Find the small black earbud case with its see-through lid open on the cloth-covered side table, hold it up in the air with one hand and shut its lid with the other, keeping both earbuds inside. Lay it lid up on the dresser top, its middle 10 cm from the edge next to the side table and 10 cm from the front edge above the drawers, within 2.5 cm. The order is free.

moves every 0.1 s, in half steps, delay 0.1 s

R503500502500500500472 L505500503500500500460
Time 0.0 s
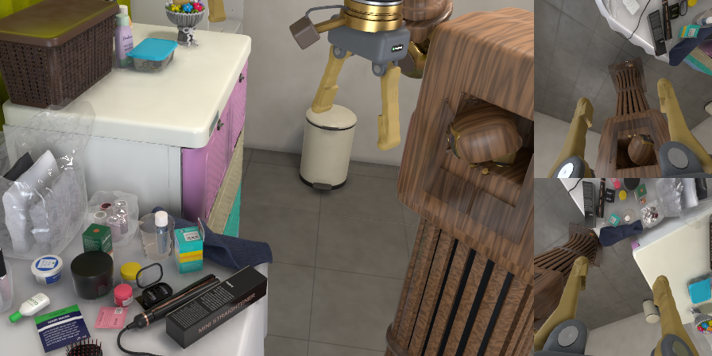C531 R471568491500600499439501579100e549509480 L528577405500600500439501579100e607512403

R502506497500506500500 L503498502501502503460
R500520488500514500500 L501502503502508508460
R494546474500526500500 L500506504502516517460
R490570457500540500500 L499510506504524525460
R485596441500556500500 L497514510506532533460
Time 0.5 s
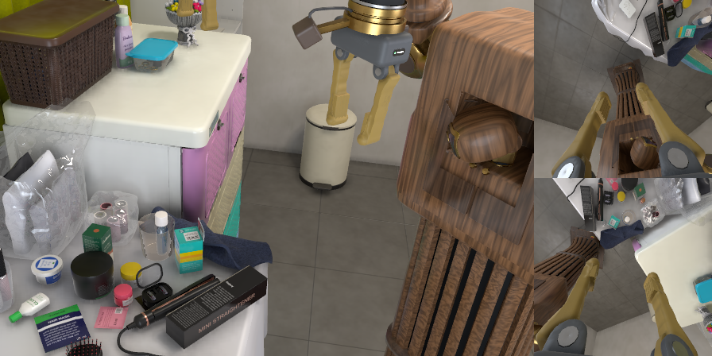C531 R470573488500600499446501584072e549510478 L528578405495600500443497582036e608511402

R483616428500568500500e441578418 L494516510508540542472
R479630419500576500500e439592413 L493518512508546546500
R479636416502580501500e437600416 L493518512508548551500
R478638414502582501500e437596437 L494518515508550551500
R480640415499584502500e435592452 L495518518510550552500
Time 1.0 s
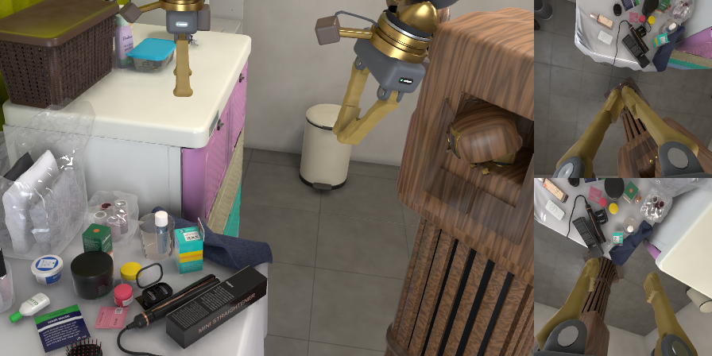C531 R466597473501600500493500600072e542521464 L526582407467594511473479594000e618508393

R478640414499584502500e435594461 L495518518510550552500
R478640414499584502500 L495516518510548552500
R479642416499580502500e433614464 L496516516510548552500
R481644420499576502500e434622470 L496516516508548551500
R485640434499568502500e438624476 L497516517508550551500
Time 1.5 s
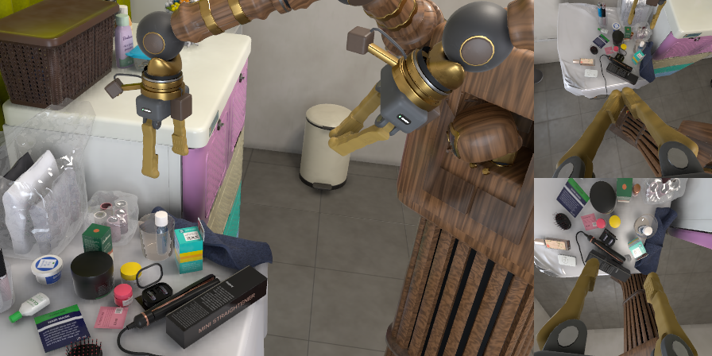C531 R460629453501600501554499584072e532541454 L524586410443574535521471594000e625516370

R487632446499558502500e445626480 L496516519508550551500
R491624460499546502500e450622487 L496516519511550550500
R495618469497536501500e452620496 L497518517511550550500
R497612480497528501500e458616501 L500518516511548550500
R501608489497520501500 L501516514510548552500
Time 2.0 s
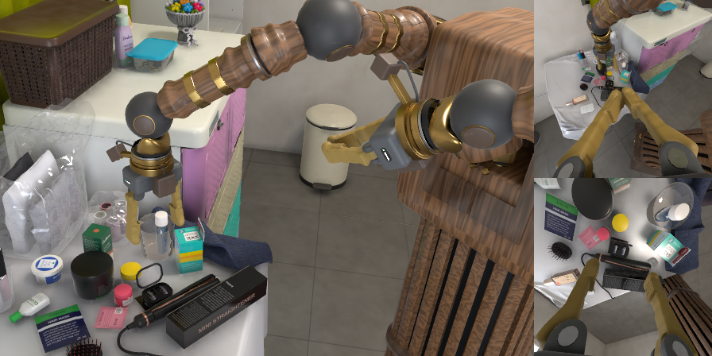C531 R458653445501600501578499563072e526556450 L523590414438552559557478579000e624536351

R502594497499514502500 L502514513509544549500
R503576499499510502500 L501514510507540543500
R504550500 L501512510507532536500
R503526502 L504510509506526526500
R505508503 L504506509503516518500
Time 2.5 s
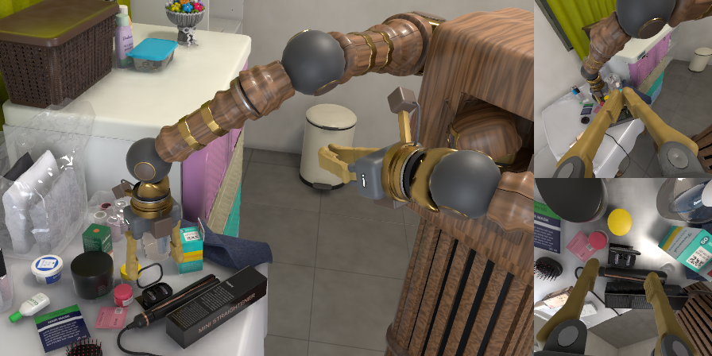C531 R457670443501600500583499556072e522570450 L522593415445530578581496558000e622571339

L503502506
hold
hold
hold
hold
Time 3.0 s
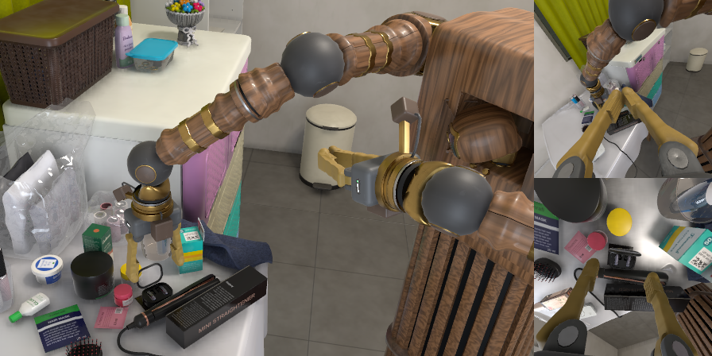C531 R457671443500600500583500556072e522571450 L522593416448526581584500554000e621580338

hold
R505496503 L504498505
L506496506
hold
R505496503
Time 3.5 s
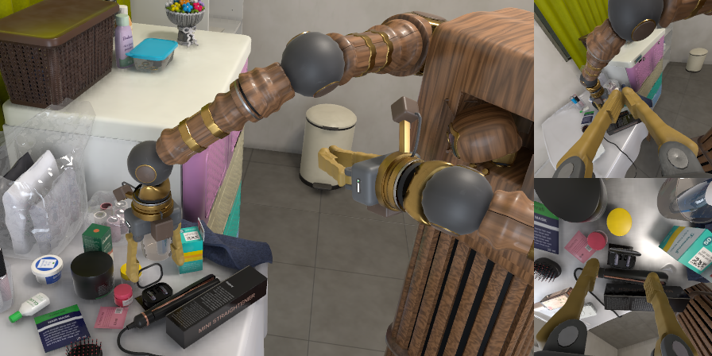C531 R457671443500600500583500556072e522571450 L522593416448526581584500554000e621579338

hold
hold
R505510503499496502500
R505526503499492502500
R506548501497488501500
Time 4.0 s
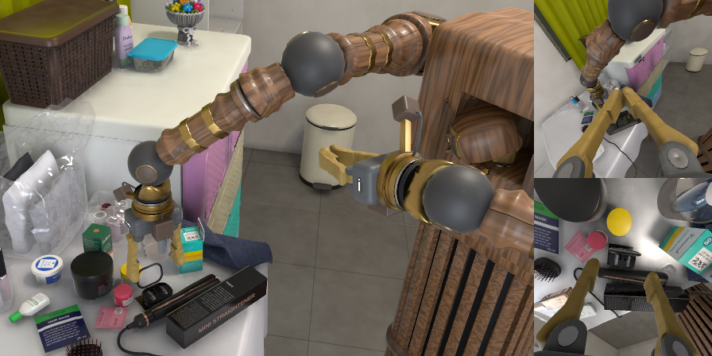C531 R457672443500600500582500557072e522570450 L523593416448526581584500554000e621579338

R506558501497488501500
R505558503497488501500
R505552503499492502500
R505544503
R505536503
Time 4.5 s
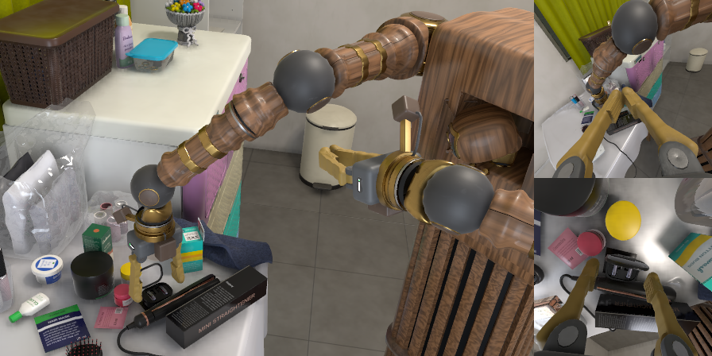C531 R458683443500600500578500563072e520578452 L523593416448526581584500554000e621579338

R505522503
R505510503
hold
hold
hold
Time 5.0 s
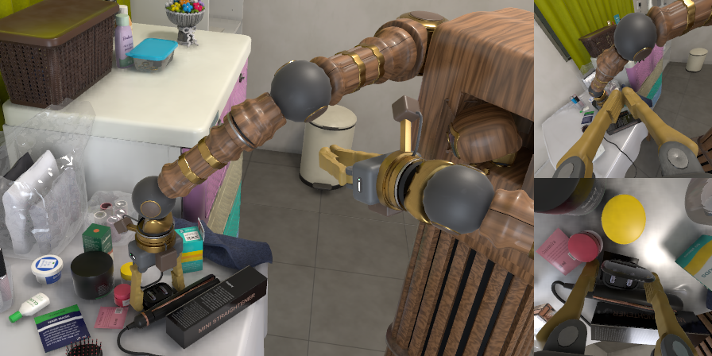C531 R458688443500600500578500563072e519582453 L523593416448526581584500554000e621579338

R505496503500500500468
hold
hold
hold
hold
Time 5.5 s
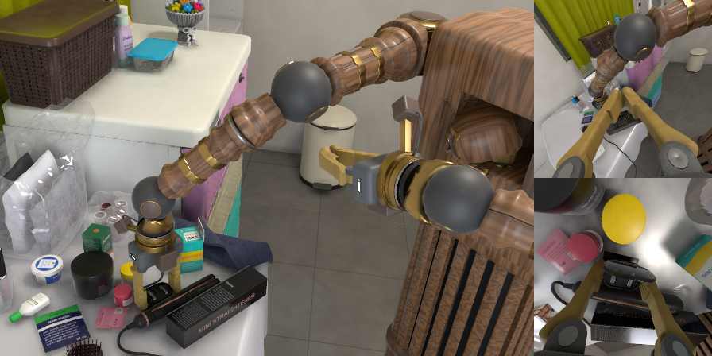C531 R458688443500600500577500563052e519583453 L523593416448526581584500554000e621579338

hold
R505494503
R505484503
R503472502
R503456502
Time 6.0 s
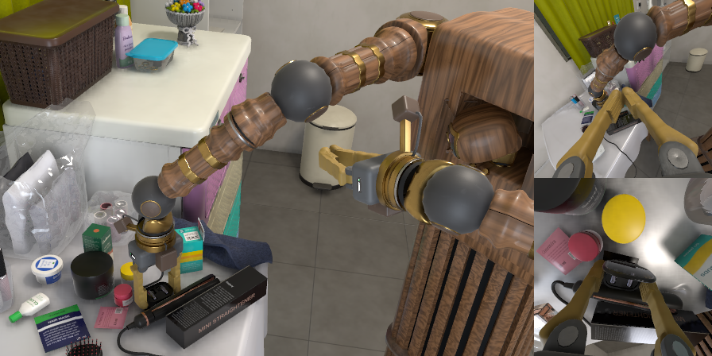C531 R458687443500600500577500563052e519582453 L523593416448526581584500554000e621579338

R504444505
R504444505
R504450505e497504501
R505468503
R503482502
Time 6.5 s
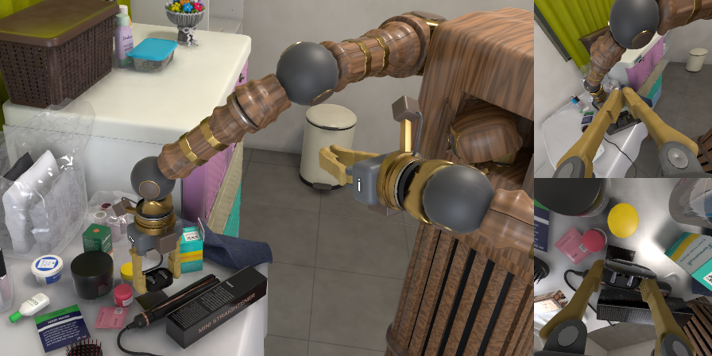C531 R458677443499600500578500563054e520575451 L523593416448526581584500554000e621579338

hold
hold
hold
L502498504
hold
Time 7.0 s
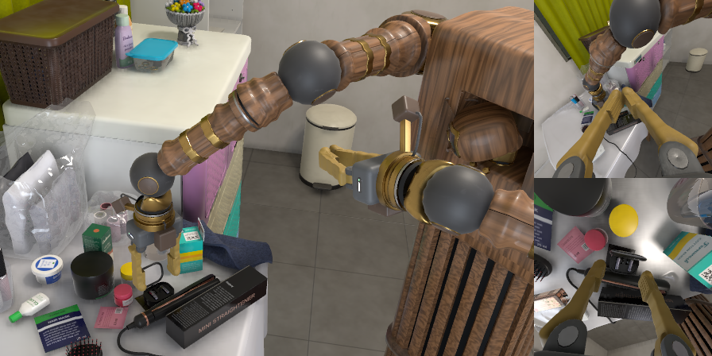C531 R458676443500600500577500563051e521574451 L523593416448526581584500554000e621579338

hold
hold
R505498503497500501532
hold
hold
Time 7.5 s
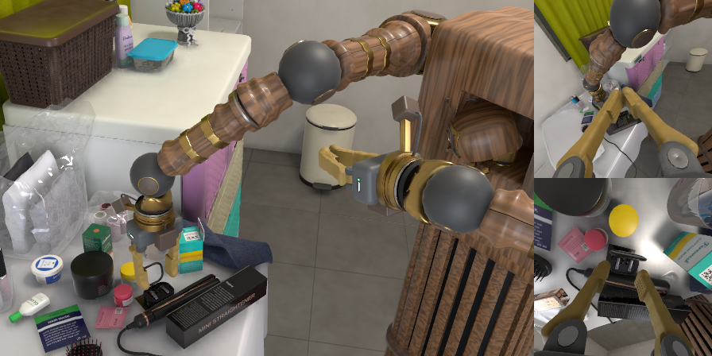C531 R458677443500600500577500563047e521574451 L523593416448526581584500554000e621579338

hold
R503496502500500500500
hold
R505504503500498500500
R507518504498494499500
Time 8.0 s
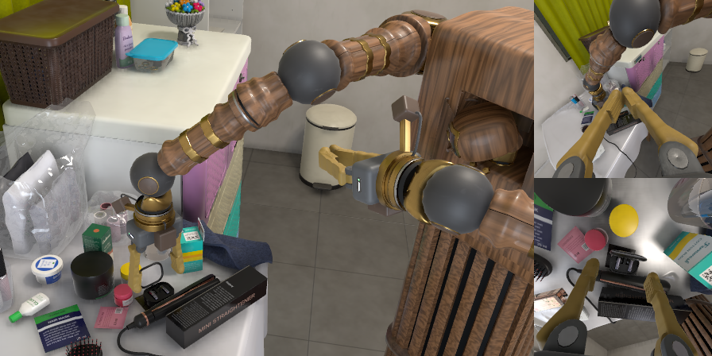C531 R458677443500600500577500563072e521574451 L523593416448526581584500554000e621579338

R509534505498492499500
R508542507498492499500
R507544504
R507542504
R505532503499498502500
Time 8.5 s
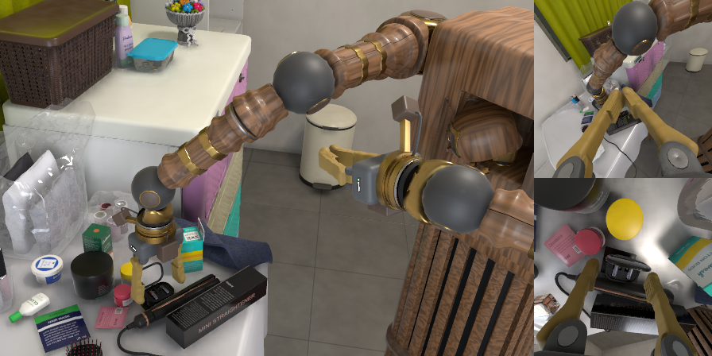C531 R458685443501600500574500567072e519580452 L523593416448526581584500554000e621579338

hold
hold
hold
hold
R505496503500500500468
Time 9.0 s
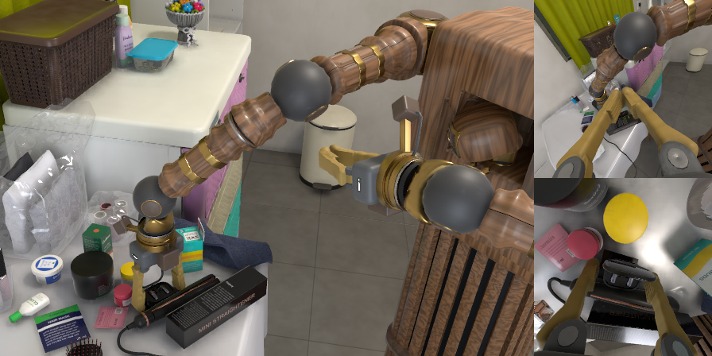C531 R458688443500600500574500567072e519582453 L523593416448526581584500554000e621579338

hold
hold
hold
R505496503497502501500
hold
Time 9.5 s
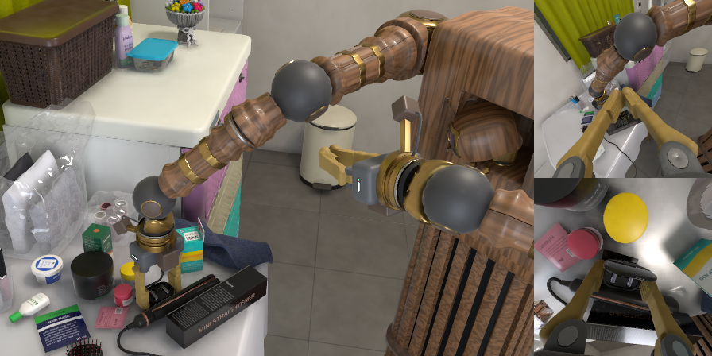C531 R458688443500600500574500567052e519582453 L523593416448526581584500554000e621579338

R505490503
R504480505
R504464505
R503448502
R503442502
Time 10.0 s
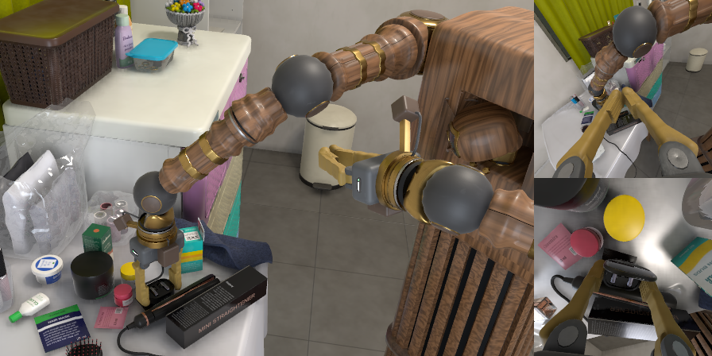C531 R458685443500600499574501567052e519580452 L523593416448526581584500554000e621579338

R503446502
R504460505
hold
hold
hold
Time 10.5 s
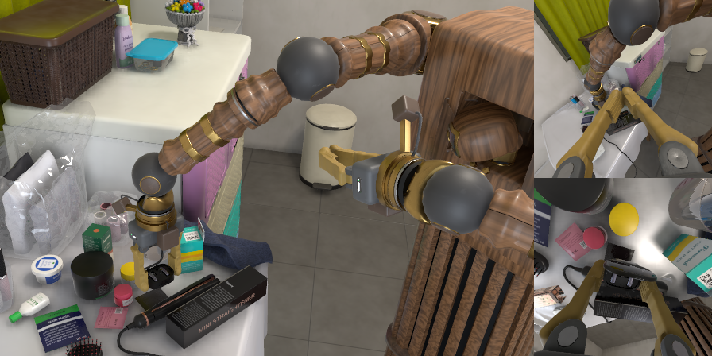C531 R458677443500600499574500567052e520573451 L523593416448526581584500554000e621579338

hold
R505486503500488500500
R509472505500474500500
R512452507500452500500e498494503
R516434512500432500500e501476503
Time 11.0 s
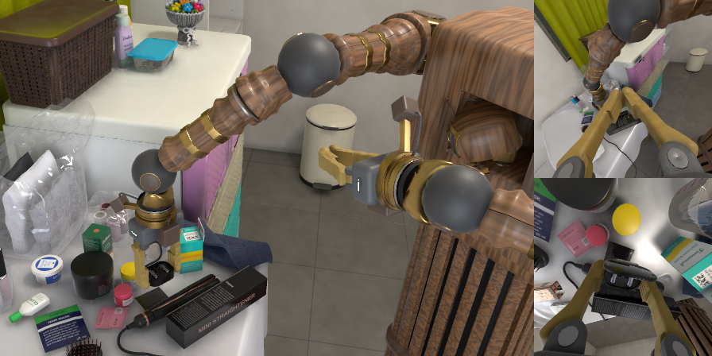C531 R459673444500600500566500575052e521569451 L523593416448526581584500554000e621579338

R522420515500412500500e507458504
R526410519500398500500 L501498505
R532410525500390500500 L496502516
R538414531500386500500 L488506530
R545420535500386500500 L476512546500502500500
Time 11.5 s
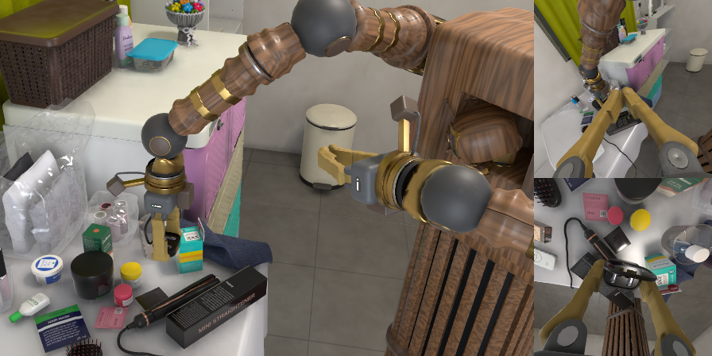C531 R464657447499600500502500600052e525551453 L522593418448526581584500554000e620579339

R548424537500384500500 L466514559
R550428538501384498500e508438534 L461516565
R552428539501384498500e508442539 L460516567
R552430539501384498500e510444543 L461518568
R552428539500384500500e511444550 L461518568
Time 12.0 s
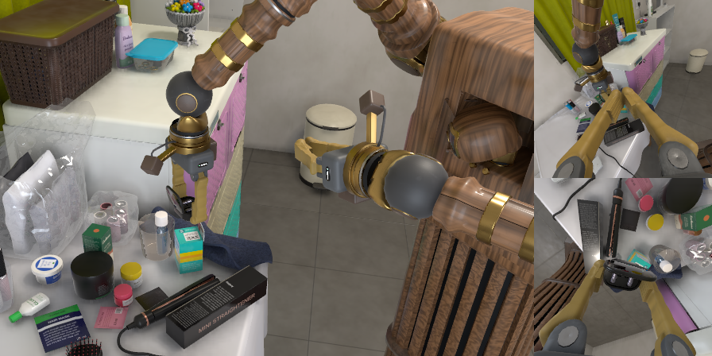C531 R473642454499600500429500570052e530532463 L514597430449526582585500553000e608579345

R552428539500384500500 L461518568
R551428540500384500500 L461518568
R552430539501384498500 L461516568
R550430538501386498500 L460516570
R546436536501396498500 L460516570
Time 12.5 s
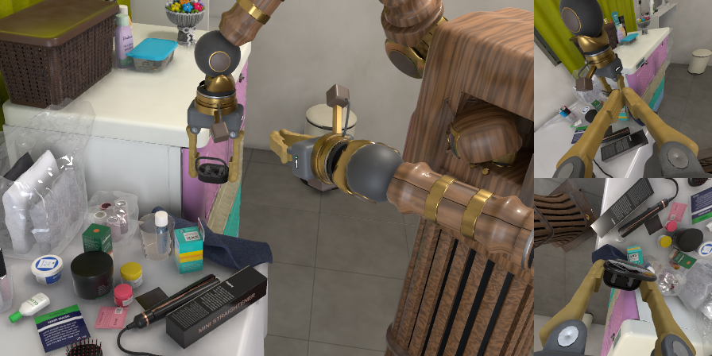C531 R482629461499600499400499503052e535519476 L506601442449526582585500553000e598579352

R541442533500408500500e510474547 L461516568
R534456526500428500500e503486532 L466514559500500500500
R524466518502446501500 L474512550
R516480512502468501500 L487506532
L495502518
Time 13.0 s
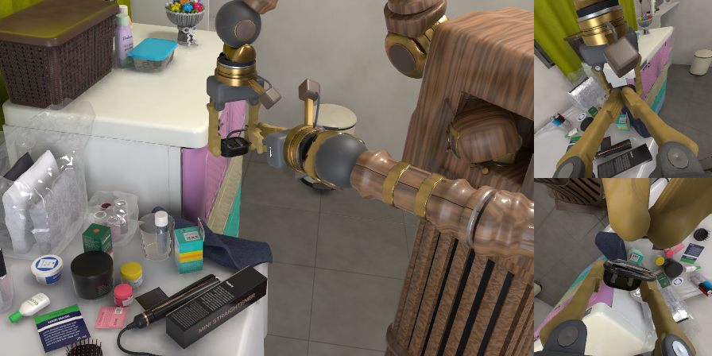C531 R489619466499600500414499449052e542509489 L498604454449526582585500553000e588581363

hold
hold
hold
L494496519
L485496535499498502500
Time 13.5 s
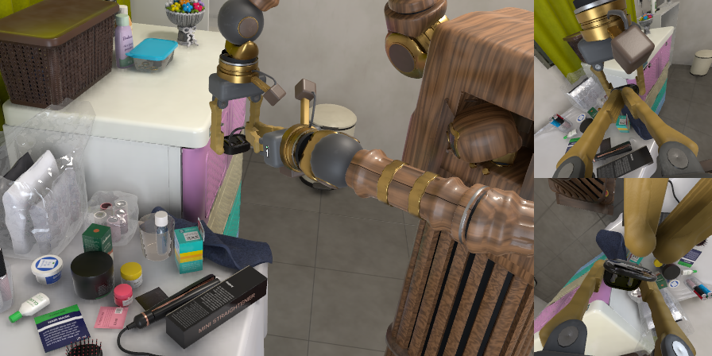C531 R490619467499600500416499446052e543508490 L497605455449526582585499553000e586581364

L474498554
L467500562499496502500
L468508560
L475516552
L482522540
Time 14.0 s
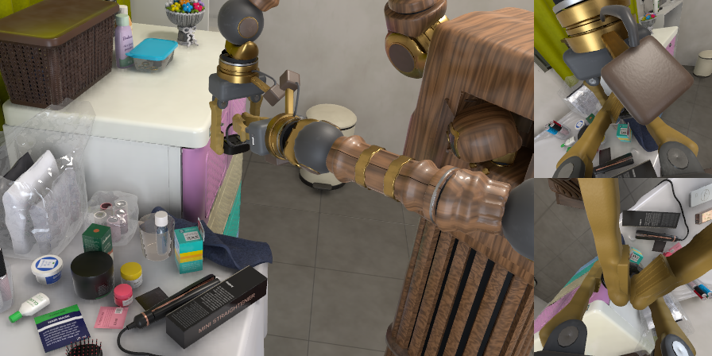C531 R490619467499600500416499446052e543508490 L491606465448526581584500554000e580581373

L489524528
L495526518
L500524509
L503516506
L505504503
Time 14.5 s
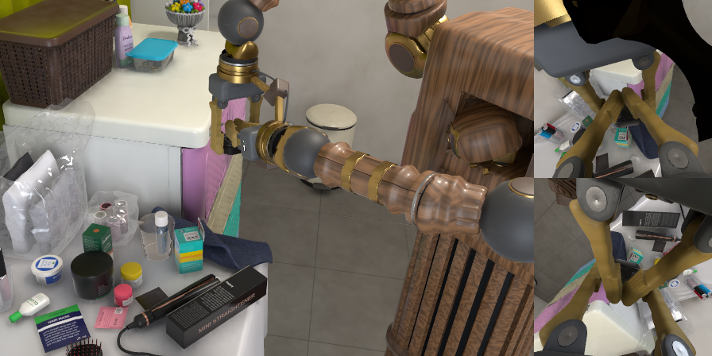C531 R490619467499600500416499446052e543508490 L488611469448525581584500554000e578586379

L507486499
L510472494
L520460477
L533458459
L547466437
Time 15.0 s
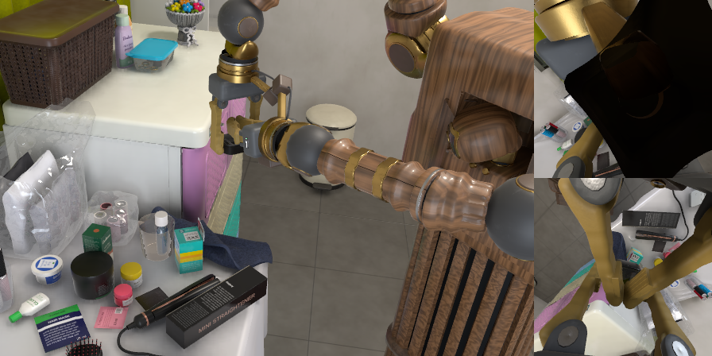C531 R490619467499600500416499446052e543508490 L490608467448526581584500554000e578584377

L554472425
L551480430
L542484446
L527490469
hold
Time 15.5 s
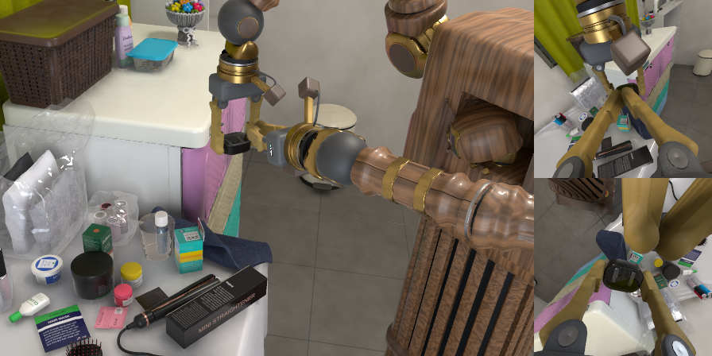C531 R490619467499600500416499446052e543508490 L499604452447525581584500554000e588579362

L507496499
hold
hold
hold
R495498518
R484500537
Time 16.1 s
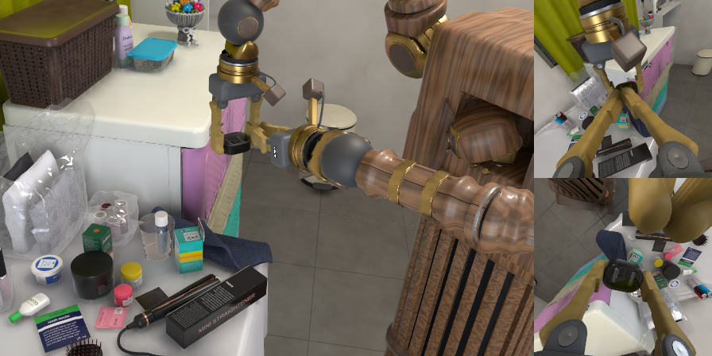C531 R490619467499600500416499446052e543508490 L499603452448525581584500554000e588579362

R467502566
R453504591
R441506611500500500500
R436506625
R433506630
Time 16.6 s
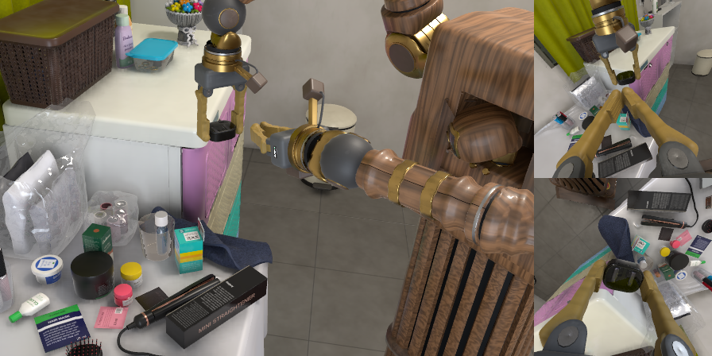C531 R481620482500600499416499446052e537510499 L499603452448525581584500554000e588579362

R432506632e432546551
R432506632503500499500e433550549
R431506633e433554549
R433506634e435560553 Le496532507
R434506633e438564552
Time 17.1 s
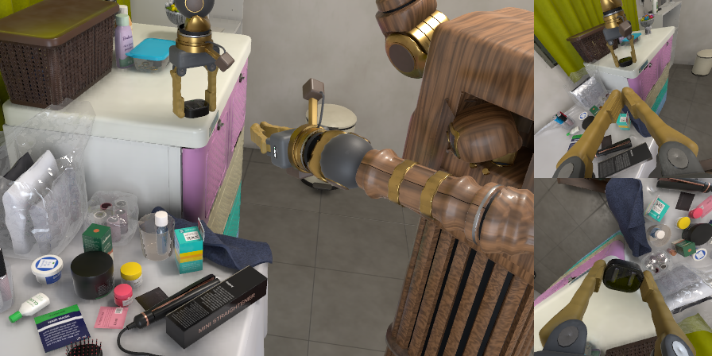C531 R467621508501600499416500446052e528515515 L499603452448525581584500554000e588579362

R434506633e439570550
R435508626e439574546
R445520609e439576534
R459532585e441574522
R476540553e449562505
